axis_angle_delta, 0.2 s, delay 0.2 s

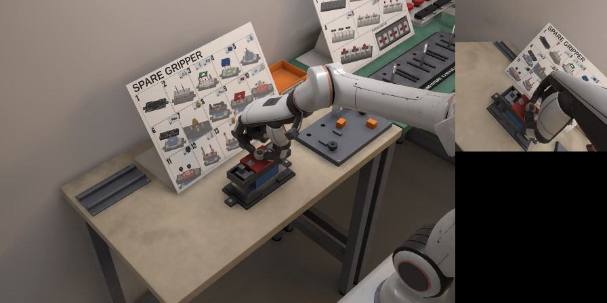R 506 59 94, 6 0 -100, 96 28 6, 11, tips 25 43 155, 25 87 157, 9 63 91, -15 60 82, -31 58 74. Base. Camera -169 690 942, 58 -46 -67, -65 -76 -4

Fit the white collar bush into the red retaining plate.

position: 0.0 -0.2 -0.3; gripper: 0.0; thumb: 0.0 0.4 -0.1; index: 0.1 -0.3 -0.1; middle: 0.0 0.0 0.0; ring: 0.0 0.0 0.0; little: 0.1 0.0 0.0
base: 0.0 0.0 0.0
